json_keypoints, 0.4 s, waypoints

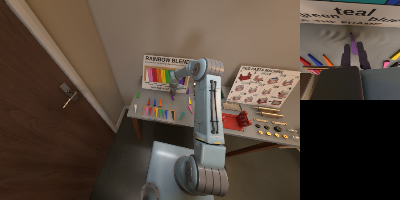R 636 138 37, 0 0 -100, 31 -95 0, 17. Camera 12 201 724, 58 13 -80, 22 -98 0
{"arm": {"points": [636.8, 138.0, 156.9, 630.5, 155.1, 36.9, 641.9, 120.3, 36.9]}}

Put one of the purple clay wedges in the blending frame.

{"arm": {"points": [635.8, 135.2, 134.3, 630.1, 152.4, 14.3, 641.5, 117.7, 14.3]}}
